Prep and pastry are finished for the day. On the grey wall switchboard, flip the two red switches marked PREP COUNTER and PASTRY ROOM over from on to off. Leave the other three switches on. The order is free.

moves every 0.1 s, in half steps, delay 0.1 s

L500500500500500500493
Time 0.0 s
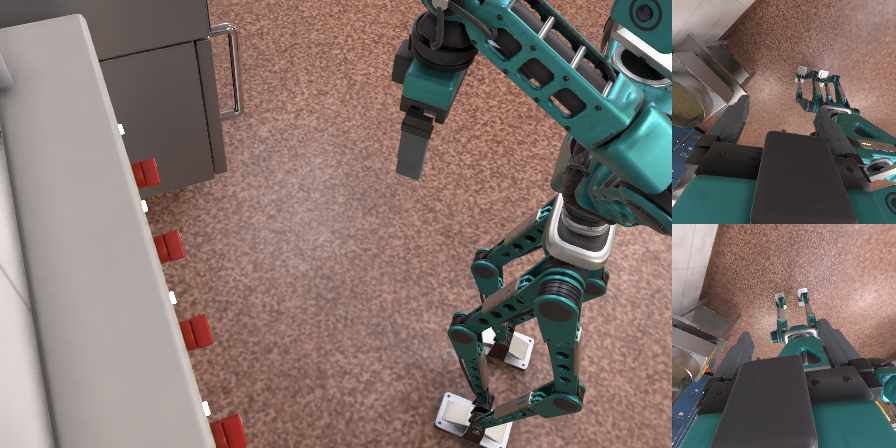C555 R555656471500600500538500592094e613617514 L533646385500600500538500592094e591626355

L491506496498500506500
L475514490494502515478
L456526482489502529500
L439536475486502541478
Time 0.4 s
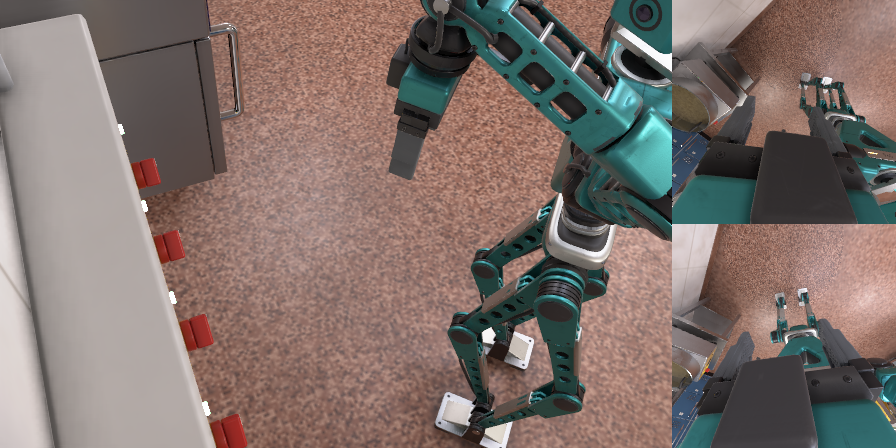C555 R555656472500600500538500592094e613617514 L526651382483598494538512592068e592628352

L428540470484504547500
L424540469482504551477
L422538473481502552500
L421536474482502553485
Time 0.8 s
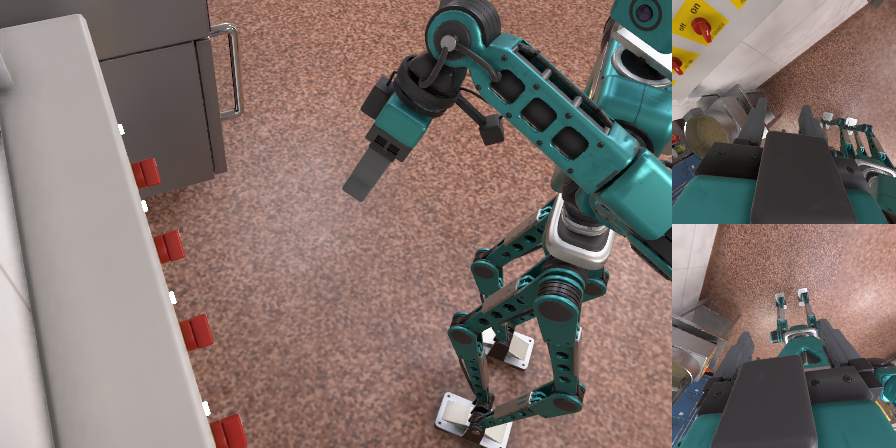C555 R555656471500600500538500592094e613617514 L511658376452586483532535588040e594636344

L421534477482504551500
L423534478482502551500
L423532481481500552500
L424530486481500552500
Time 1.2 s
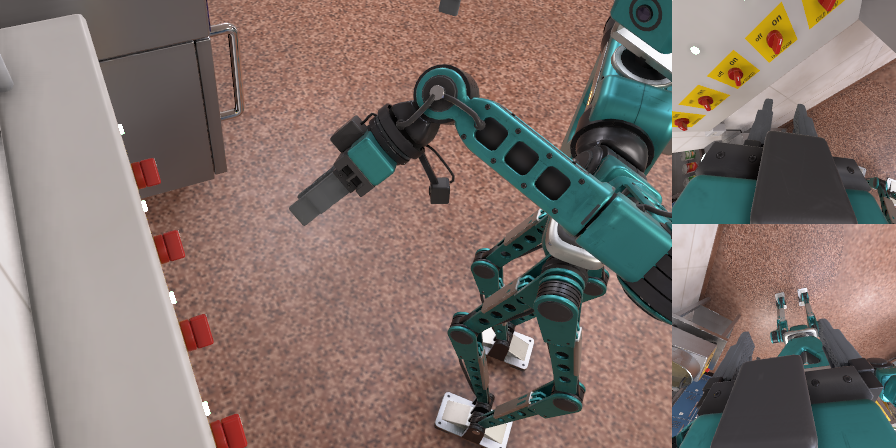C555 R555656471500600500538500592094e613617514 L494666371423558474515557581032e592644338

L425530492481498552500
L426530495482496551500
L431526498481494548500
L438522498482492544500
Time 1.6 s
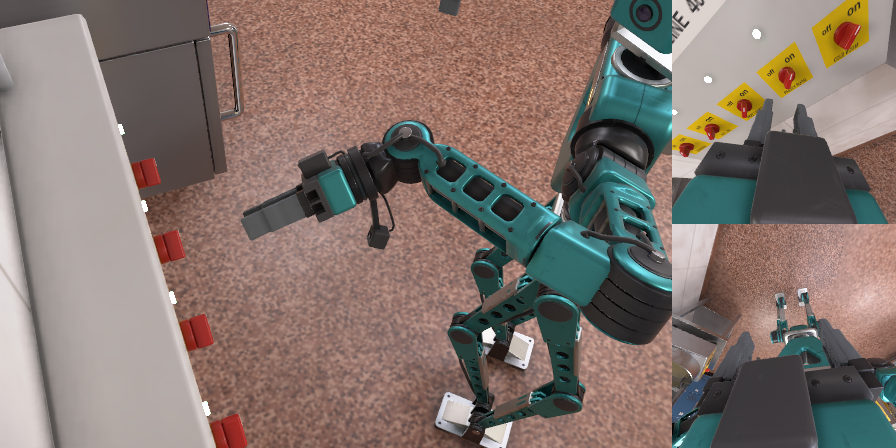C555 R555656471500600500538500592094e613617514 L478672370408522466490569571032e581652337

L452516499487494537500
L471512499492496526500
L486506500495496514500
hold
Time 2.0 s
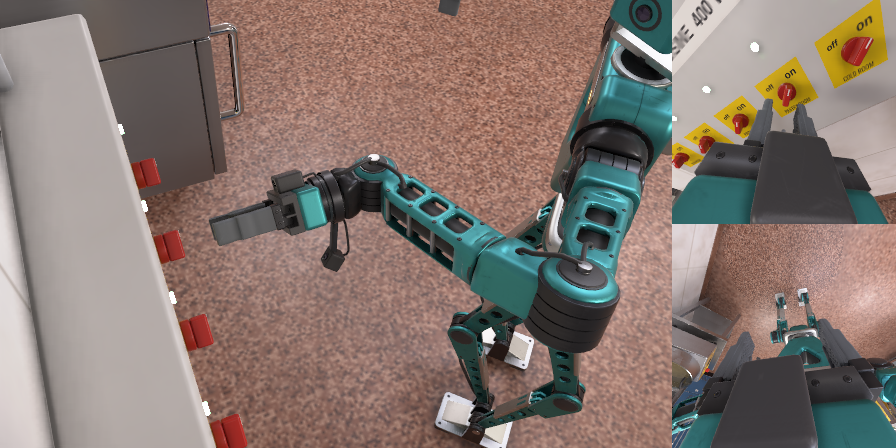C555 R555656471500600500538500592094e613617514 L471675370408501462473571566032e571658339

L498500499
hold
hold
hold
L480504494
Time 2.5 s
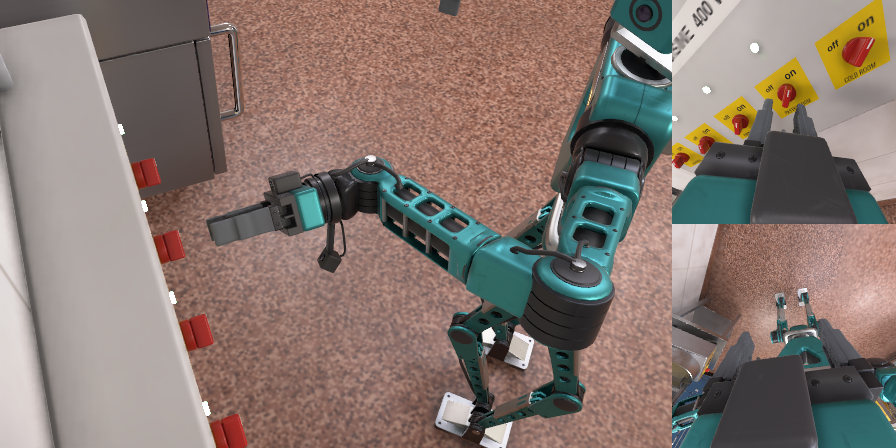C555 R555656472500600500538500592094e613617514 L470675370408500461473571565032e571658339

L460508484
L452508481
L455504481499500502468
L467500487
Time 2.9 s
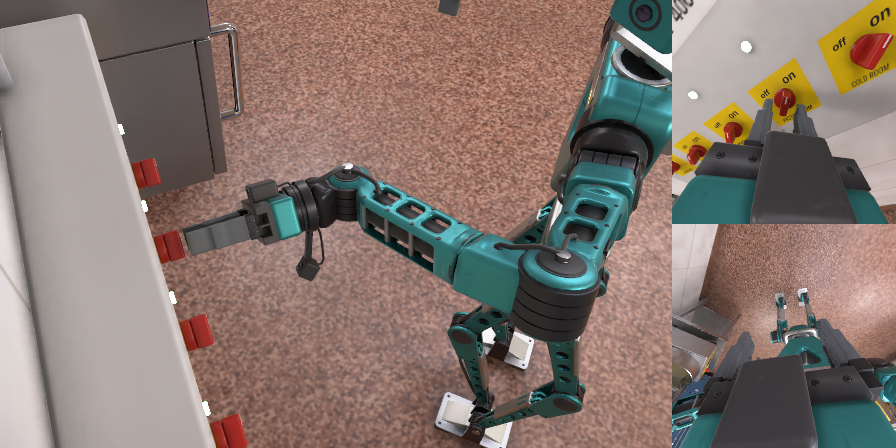C555 R555656471500600500538500592094e613617514 L461676366408500461472571565032e566657342

L481500492
L492500497
hold
hold
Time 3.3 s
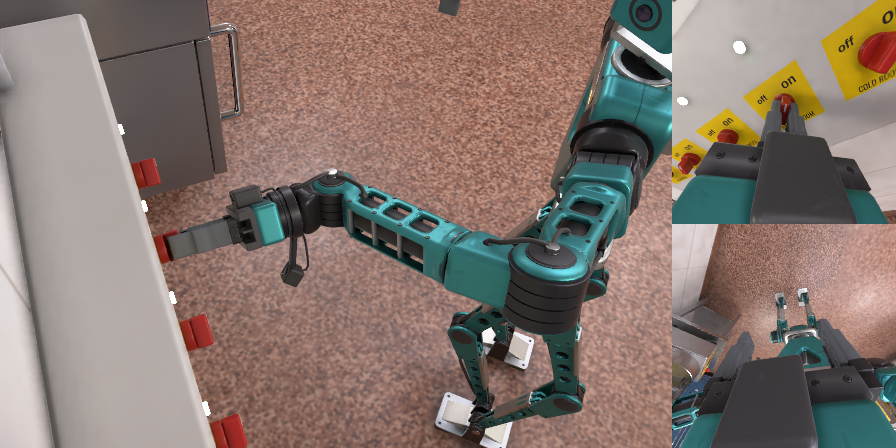C555 R555656471500600500538500592094e613617514 L458676365408500461473571565012e565657343

L500498500500500500500
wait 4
L501496498
hold
hold
hold
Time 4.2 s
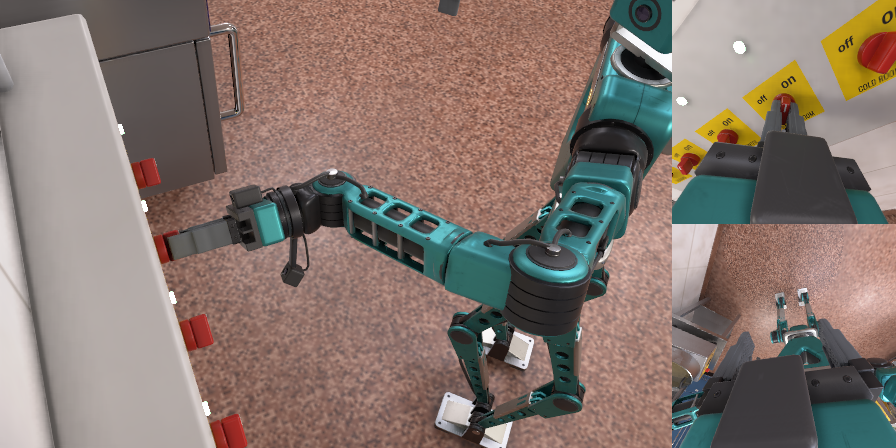C555 R554656472500600500538500592094e613617514 L458676365408500462473571565012e565657343

L501496498520500509500
L501496498545500519500e500524490
L500496500568500528500
L500496500585500535500
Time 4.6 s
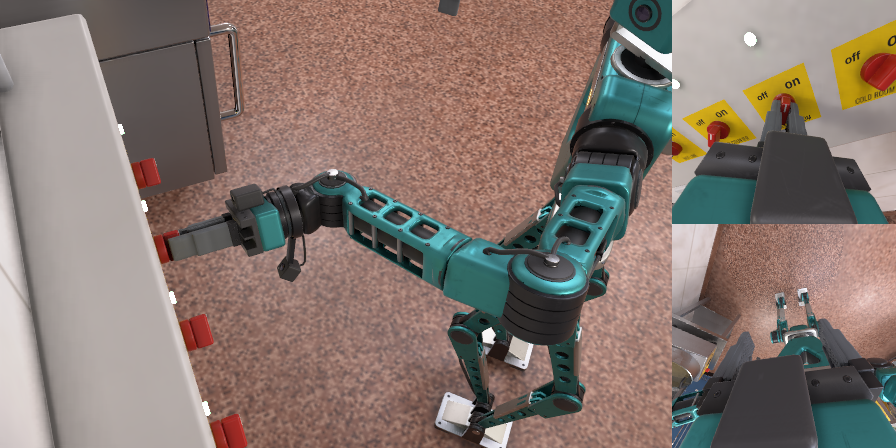C555 R555656471500600500538500592094e613617514 L458676365408500462466543583012e565662341

L501496498594500541500
L501496498596500540500
L501496498595500542500
L501496498590500538500
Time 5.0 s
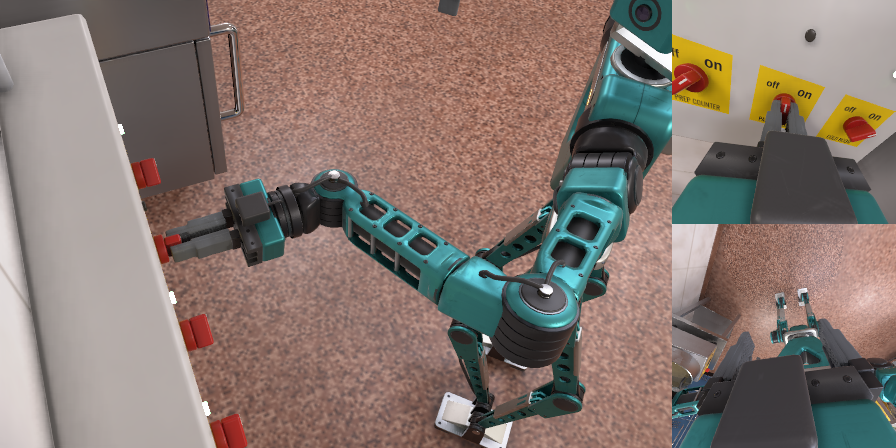C555 R554656471500600500538500592094e613617514 L458676365408500462464467587012e565670339

L501496498573500531500
L502496497552500524500
L502496497528498512500
hold
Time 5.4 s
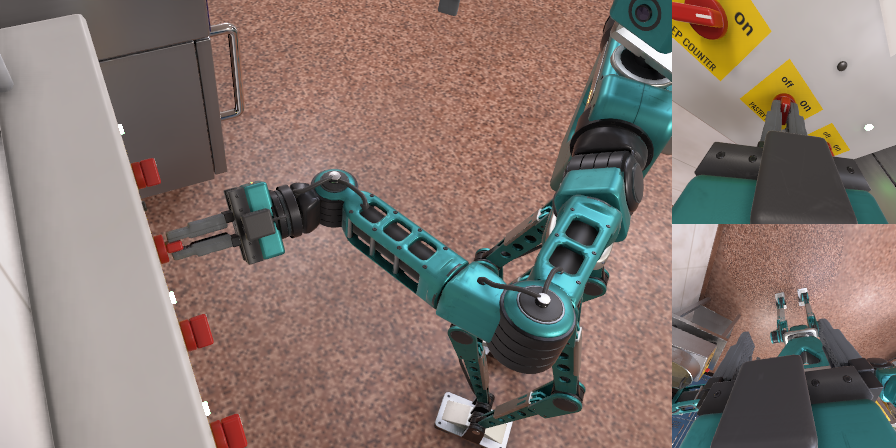C555 R554656472500600500538500592094e613617514 L458676365407500462473429565012e565672338

hold
L504496498499498502520
L506496499
hold
L504500501500500500500
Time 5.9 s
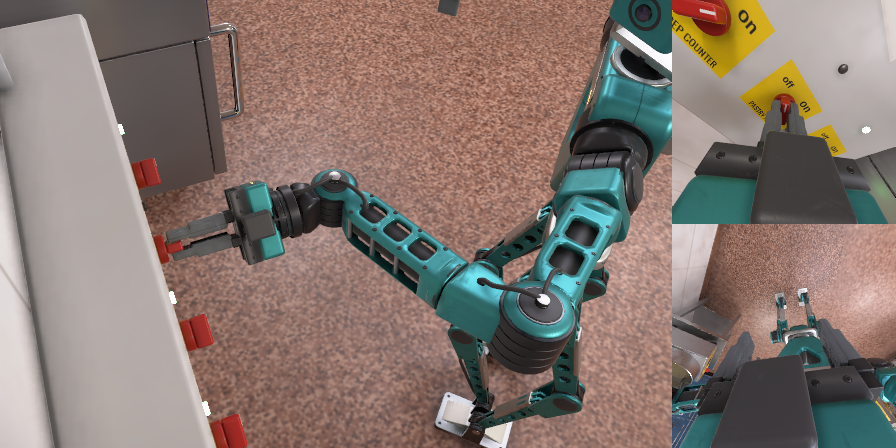C555 R555656471500600500538500592094e613617514 L459676365408500462473429565021e565672338

hold
hold
hold
hold
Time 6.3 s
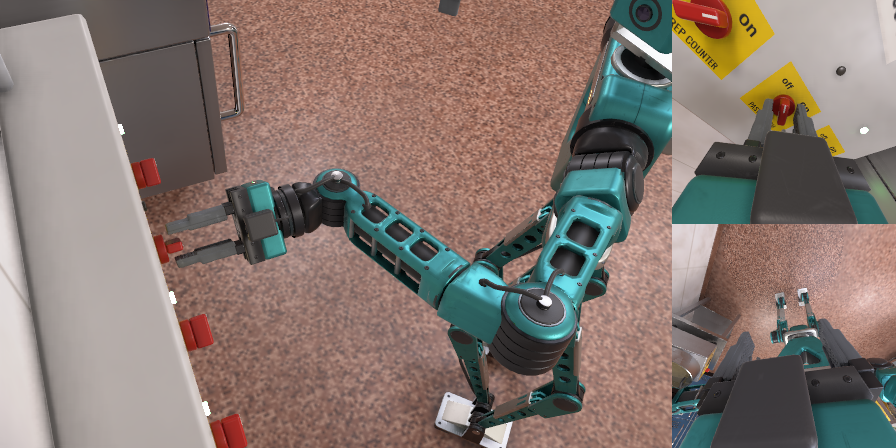C555 R555656471500600500538500592094e613617514 L459676365408500462473429565032e565672338

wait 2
L500502500
hold
L500502500
hold
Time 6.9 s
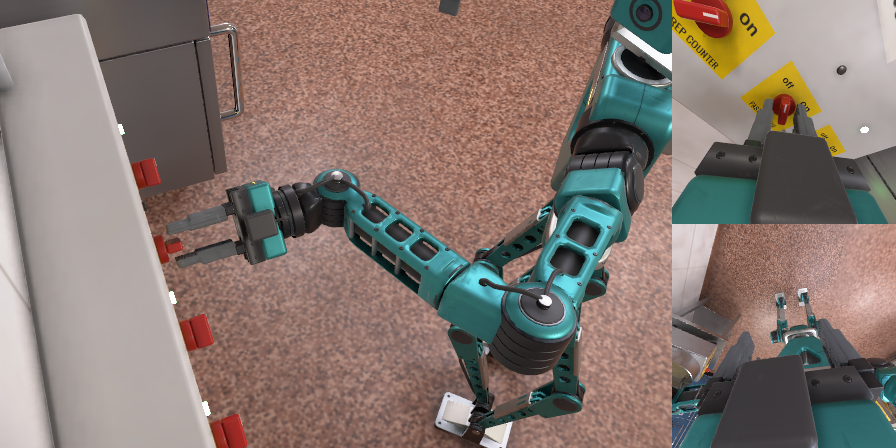C555 R555656471500600500538500592094e613617514 L459676365408500462473429565032e565672338

hold
L506500502
L515500506498500499500
L531500507491500496500
L544500504479500492500
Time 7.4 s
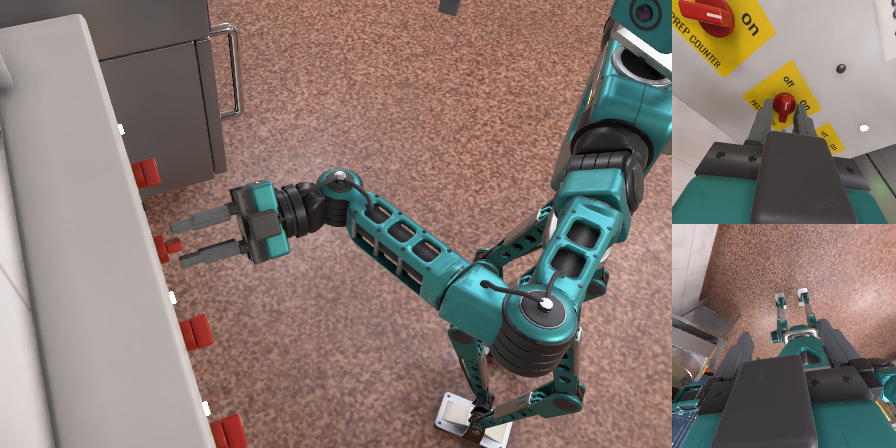C555 R555656471500600500538500592094e613617514 L461676366408500462473431567032e567674337

L545500485456500482500
L539500469436500473500
L532500457428500470500
L526500452426498470500
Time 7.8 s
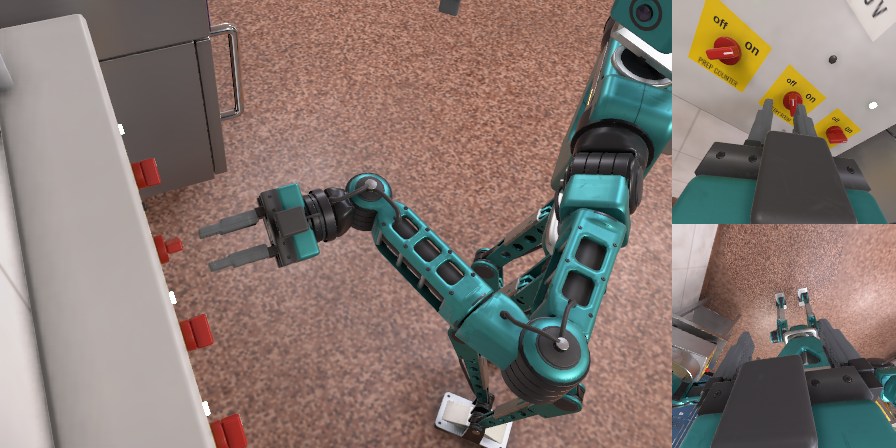C555 R555656471500600500538500592094e613617514 L472676360408500462463472589032e575691332

L523500450424500469500e538556495
L521502449424500469500e542542492
L518502447426500470500
L513500446426500470500
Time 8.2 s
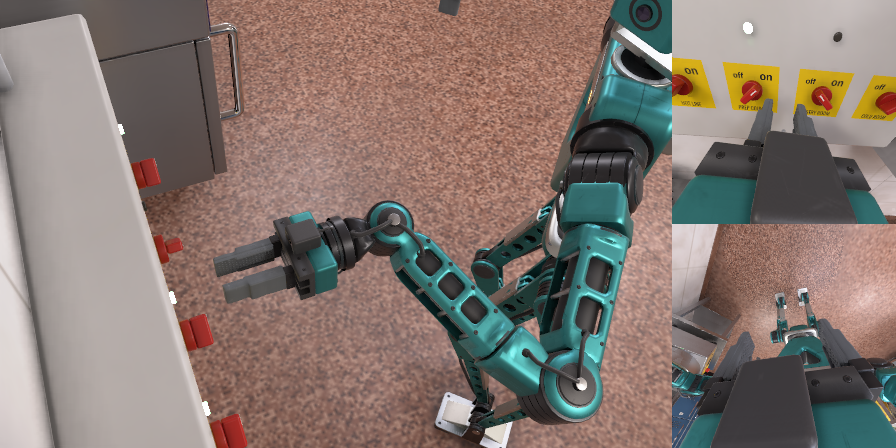C555 R555656472500600500538500592094e613617514 L476677351408500462463525589032e584702331

L503500446432498472500
L491500450443498477500
L477500462466500486500
L468500476489500495468
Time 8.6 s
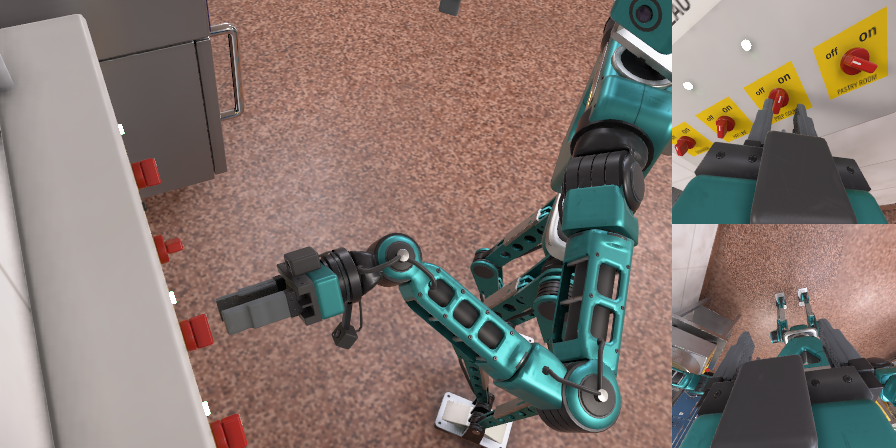C555 R555656471500600500538500592094e613617514 L475676339408500461472569567032e588702330

L472500488
L482500495
L492500497
L496502499
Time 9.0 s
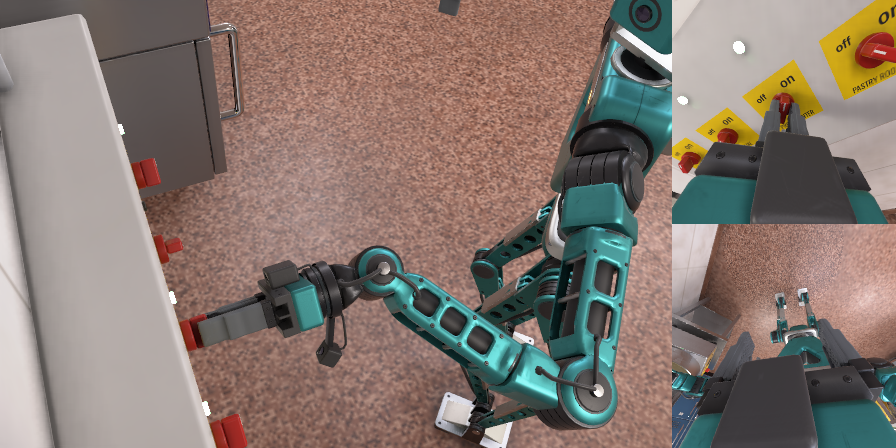C555 R555656471500600500538500592094e613617514 L471676336408500462472571565012e585700330

hold
hold
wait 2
L496502499521500508500
L496502499545500519500e496502502
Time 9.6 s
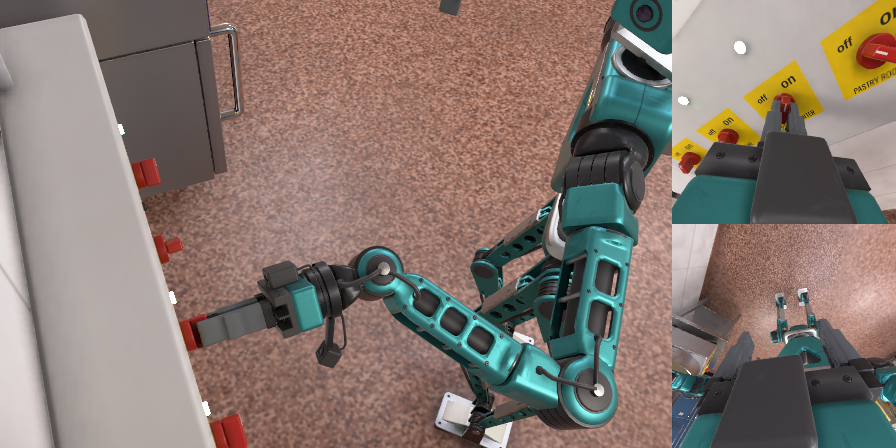C555 R555656472500600500538500592094e613617514 L471676336408500462471566569012e585701330

L496502499568500528500
L496502499585500535500
L496502499595500539500
L496502499596500540500
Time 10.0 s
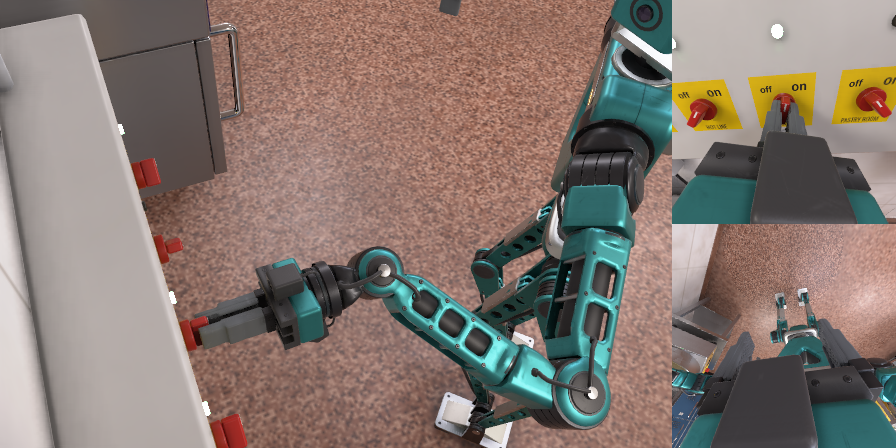C555 R555656472500600500538500592094e613617514 L471676336408500461462507592012e584705332

L496502499596500540500e490534515
L496502499592500539500
L496502499573500531500
L496502499553500522500
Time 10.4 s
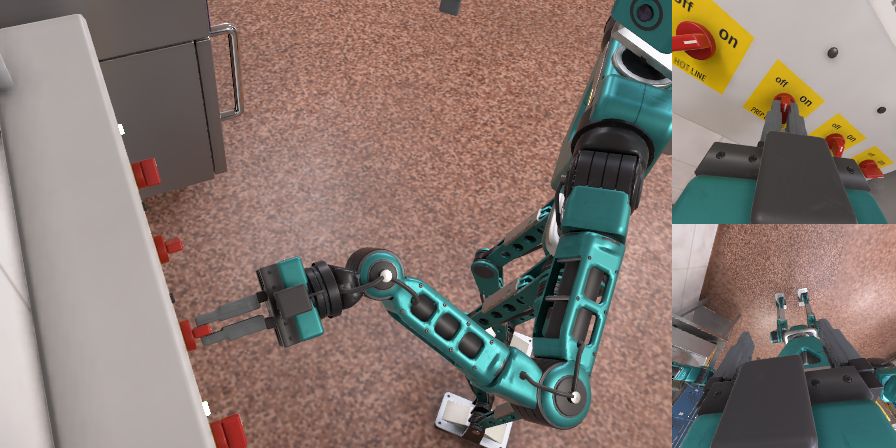C555 R555656472500600500538500592094e613617514 L471676337408500462469440574012e581713336

L496502499530500513500
hold
hold
L497502501500500500520
L500502500
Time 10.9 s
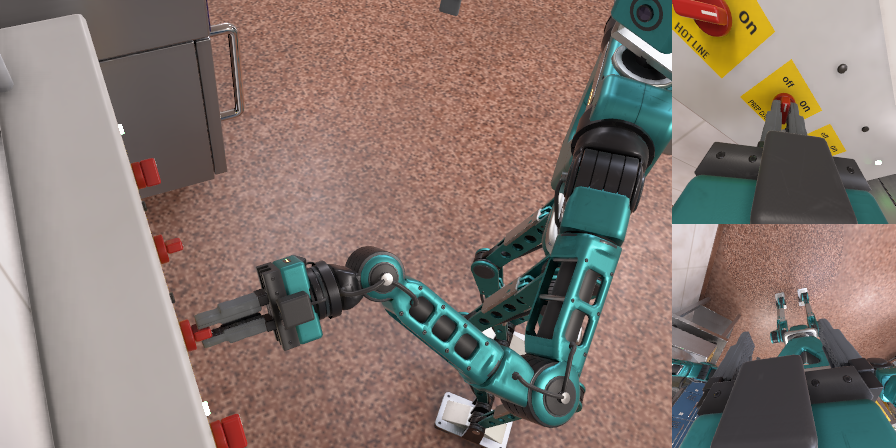C555 R555656471500600500538500592094e613617514 L471676337408500462473430566012e580715337

hold
hold
hold
hold
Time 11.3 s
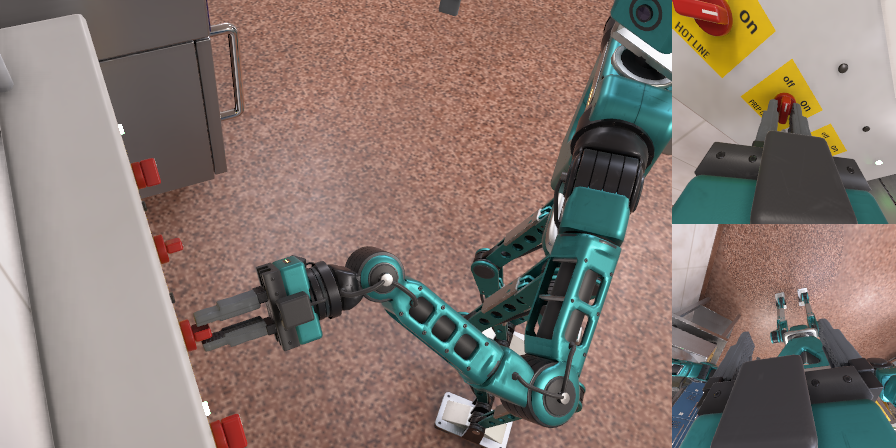C555 R555656471500600500538500592094e613617514 L470676336408500462473430566029e580716337

hold
hold
L513500506500500500508
L528500512500500500531
